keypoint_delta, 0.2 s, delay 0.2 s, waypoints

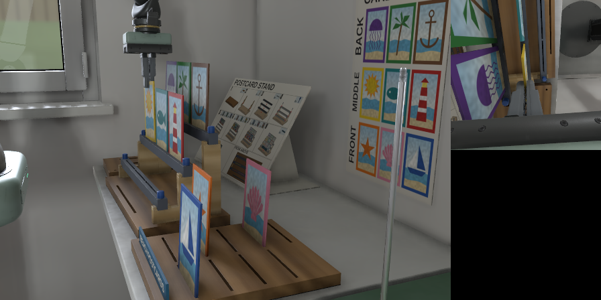R -190 75 1096, 1 100 -8, -91 -2 -40, 2. Base. Camera 348, 0 22 98, 100 0 0

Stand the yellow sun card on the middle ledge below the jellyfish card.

R504506488493501508502501512 B500500500
